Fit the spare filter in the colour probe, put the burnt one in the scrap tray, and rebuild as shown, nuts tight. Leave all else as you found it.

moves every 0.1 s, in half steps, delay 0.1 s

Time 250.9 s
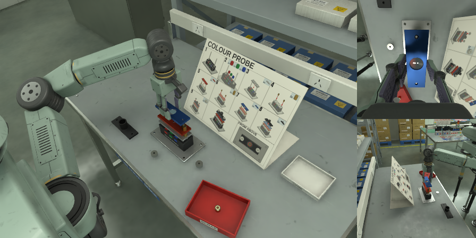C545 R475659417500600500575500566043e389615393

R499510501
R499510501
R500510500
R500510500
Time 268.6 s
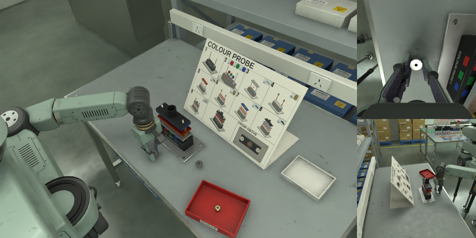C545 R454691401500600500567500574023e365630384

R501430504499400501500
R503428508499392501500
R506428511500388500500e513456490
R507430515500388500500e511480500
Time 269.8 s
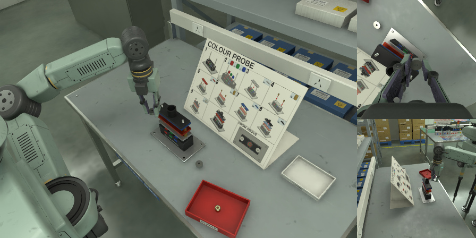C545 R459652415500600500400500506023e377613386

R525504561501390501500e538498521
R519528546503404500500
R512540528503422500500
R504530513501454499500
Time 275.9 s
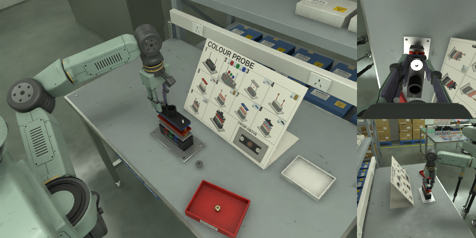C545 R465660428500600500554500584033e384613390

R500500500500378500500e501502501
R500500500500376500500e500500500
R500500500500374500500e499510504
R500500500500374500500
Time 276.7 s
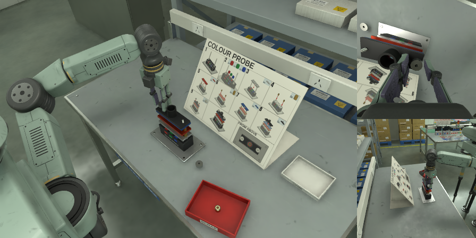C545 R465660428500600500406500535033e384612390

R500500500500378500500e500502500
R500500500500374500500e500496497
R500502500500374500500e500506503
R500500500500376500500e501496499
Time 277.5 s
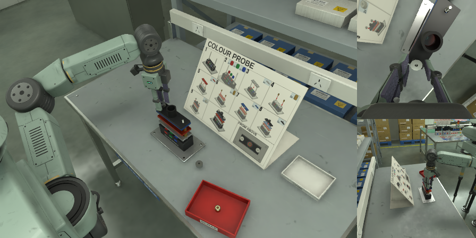C545 R465660428500600500485500401033e384611389

R500502500500470500500
hold
hold
hold
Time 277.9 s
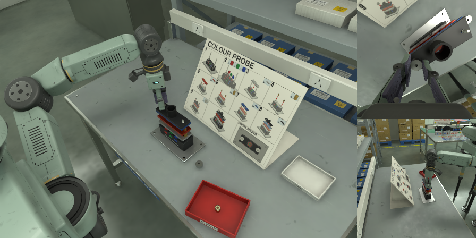C545 R465660428500600500508500400024e384610389

R500500500500508500495
R500500500500550500500
R500500500500596500500e500536517
R500500500500620500500
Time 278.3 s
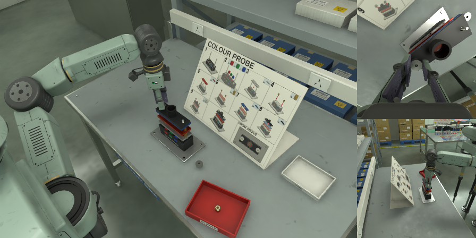C545 R465660428500600500485500401023e384614391

R500500500500624500500
R500500500500624500500
R500500500500628500500
R500500500500624500500e501508504
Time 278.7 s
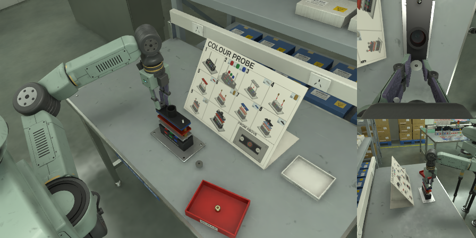C545 R465660428500600500420500440023e384620393

R500500500500624500500
R500500500500624500500e500492497
R500500500500624500500
R500500500500626500500e500492497
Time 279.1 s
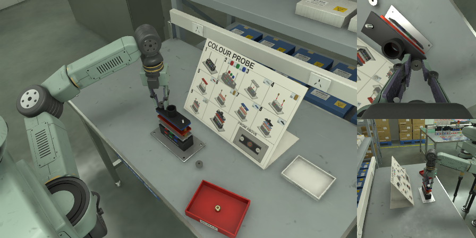C545 R465660428500600500406500535023e384621394

R500500500500624500500e503494500
R500500500500624500500
R500500500500624500500e501500501
R501500499500624500500
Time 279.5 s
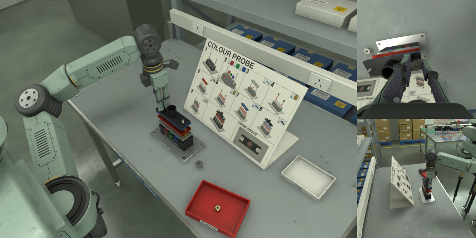C545 R465660428500600500459500591023e384622394

R501500499500624500500e500492497
R501500499500626500500e501498499
R501500499500624500500e500494497
R501500499500626500500e500500500
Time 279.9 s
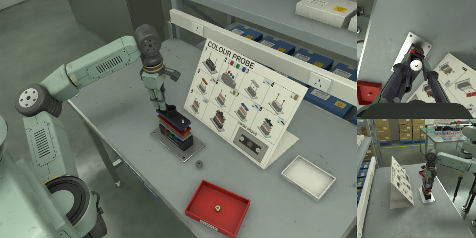C545 R465660428500600500555500584023e384621394

R501500499500624500500
R500500497500626500500e500498500
R499500499500624500500
R499500499500626500500e500492497
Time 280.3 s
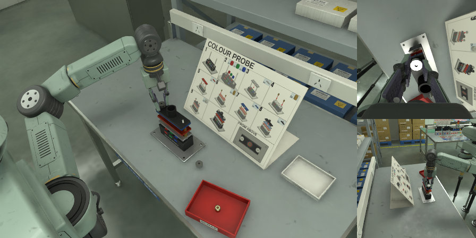C545 R465660428500600500599500510023e384622394

R499500499499624501500e501496499
R499500499500624500500
R499500499500614500500
R499500499501574501500
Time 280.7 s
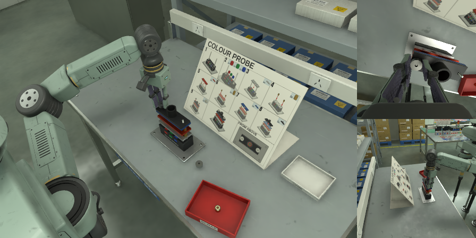C545 R465660428501600500571500429023e385624395

R500500500501530501500
hold
hold
R499500499500500500510
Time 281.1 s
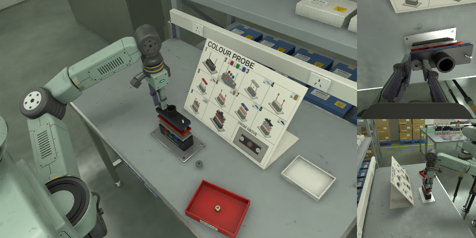C545 R465660428500600500553500415023e385625395

hold
hold
R500500500
R501500501500492500500
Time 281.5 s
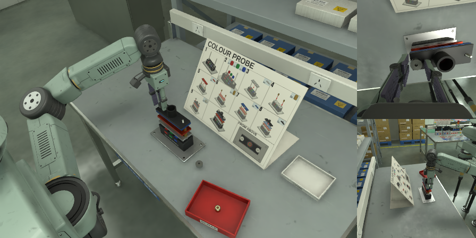C545 R465660428500600500553500415033e385625395

R501500501500450500500
R500500500500404500500
R499500499500380500500e496462484
R500500500500378500500
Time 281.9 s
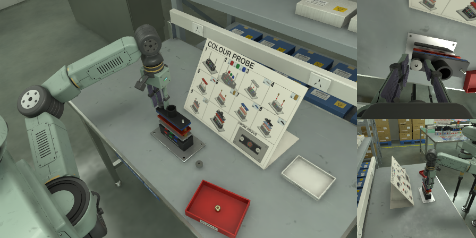C545 R465660428500600500584500446033e385623395

R500498500500376500500
R500500500500374500500
R499500501500376500500
R500500500500374500500e499486493
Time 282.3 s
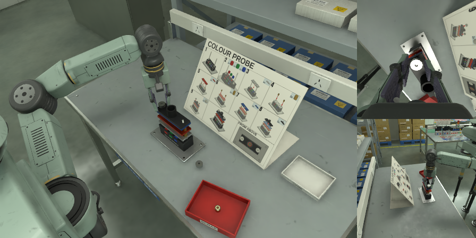C545 R465660428499600500590501543033e385613390

R500498500501376499500
R500500500501374499500e497504500
R500500500500374500500e499500499
R500502500499374499500e499510504
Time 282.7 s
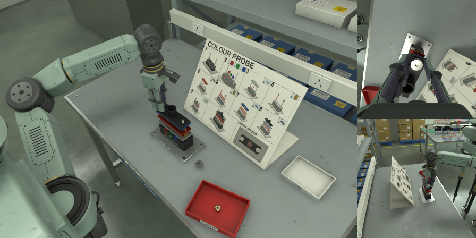C545 R465660428500600500524500597033e384613390

R500500500500376500500e499496499
R500500500500376500500e499504501
R500498500500376500500e501496499
R500500500500376500500e499504501
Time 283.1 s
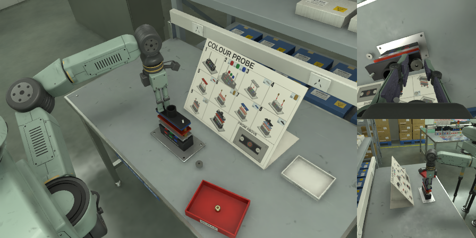C545 R465660428500600500449500586033e384612390

R500500500501374501500e500494497
R500500500500376500500e500504503
R500500500500374500500e501496499
R500500500500376500500e499506501
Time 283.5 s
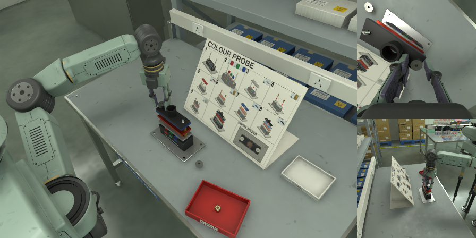C545 R465660428500600500400500503033e384612390

R500500500500376500500e501496499
R500500500500374500500e500504503
R500500500500374500500e501496499
R501500499500378500500e501504501
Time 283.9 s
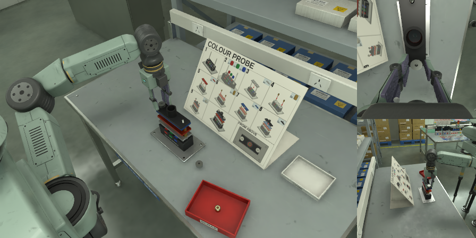C545 R465660428500600500435500424033e384612390

R500500500500374500500
R500500500500382500487e500488494
R500500500500422500500
R500500500
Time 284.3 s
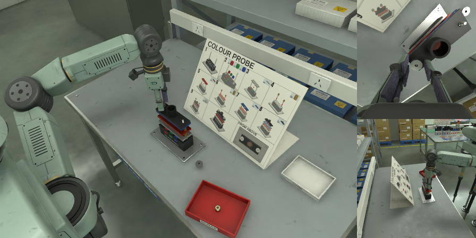C545 R465660428500600500505500400028e384610389

hold
hold
hold
R500500500500508500495
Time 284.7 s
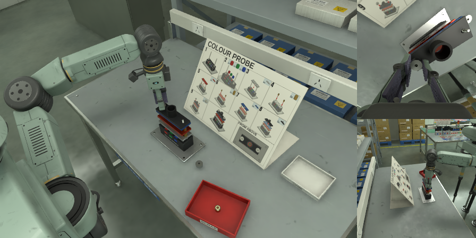C545 R465660428500600500507500400024e384610389

R500500500500550500500e499522510
R500500500500596500500
R500500500500618500500
R500500500500622500500
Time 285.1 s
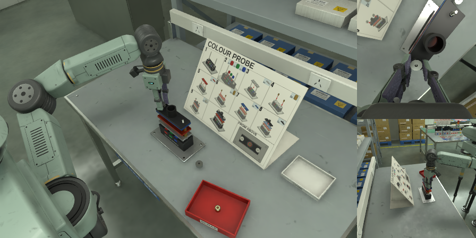C545 R465660428500600500453500412023e384616392

R500500500500622500500
R500500500500626500500
R500500500500624500500e499512504
R500500500500628500500
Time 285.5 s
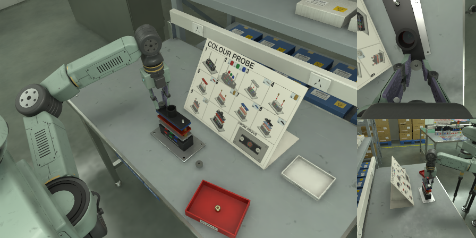C545 R465660428500600500402500481023e385621394

R501500499500624500500e500492497
R501500499499624499500
R501500499499624499500e500500500
R501500499500626500500e500498500
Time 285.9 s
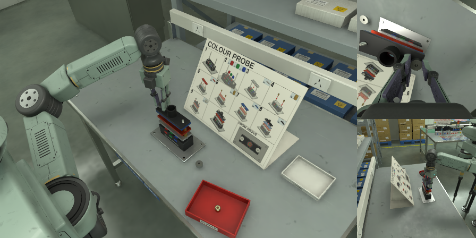C545 R465660428500600500423500563023e385622394

R501500499500626500500
R501500499500626500500e501496499
R500500497499626501500
R499500499499628501500e500492497
